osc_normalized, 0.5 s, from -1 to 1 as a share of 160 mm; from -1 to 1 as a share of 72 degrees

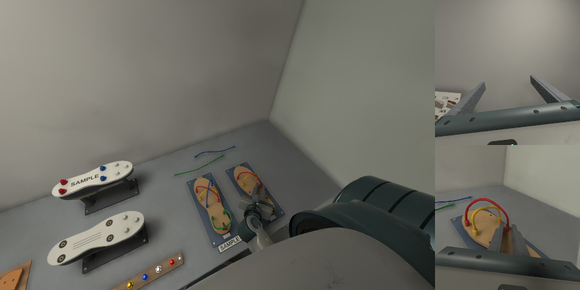R 363 -387 870, 57 -70 -43, -77 -64 0, 21. L 429 511 1355, 99 -9 -7, -7 -96 28, 128. Base. Head -27 49. Camera 121 -34 1602, 59 -30 -75, -45 -89 0

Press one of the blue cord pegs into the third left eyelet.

[0.012, 0.290, 0.257, 0.109, -0.116, 0.066, 0.60, -0.001, 0.002, -0.001, 0.000, 0.000, 0.000, -1.00, 0.000, 0.000, 0.000, 0.000, 0.000]
